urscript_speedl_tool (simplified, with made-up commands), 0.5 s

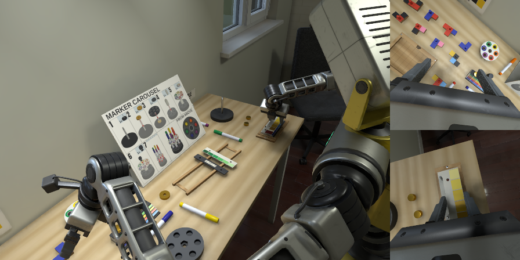R 352 665 1061, 29 85 44, 84 0 -55, 41. L -271 510 380, -50 87 6, 12 0 99, 110. Base. Camera 732, -2 56 83, 100 3 0

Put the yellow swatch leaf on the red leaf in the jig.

right: speedl(in_tool([0.023, -0.036, 0.020, 0.00, 0.00, 0.00]), a=5)
right: rq_move(178)
left: speedl(in_tool([0.000, 0.000, 0.000, 0.00, 0.00, 0.00]), a=5)
left: rq_move(0)
set_base([0.000, 0.000, 0.000])
